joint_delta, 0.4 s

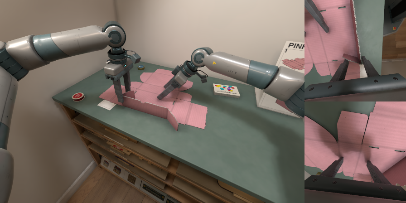R joints 91 20 -87 83 -79 59 -19, 696 78 19, 11 57 -81, -98 19 0, 94. L joints 101 45 -88 107 100 -98 -38, 573 243 59, 0 1 -100, -98 19 0, 54. Torso joints 550. Base. Head 12 40. Camera 136 18 425, 75 16 -65, 21 -98 0

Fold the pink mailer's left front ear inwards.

R494495493498494498500501 L497474505527505505553471 T499 B500500500
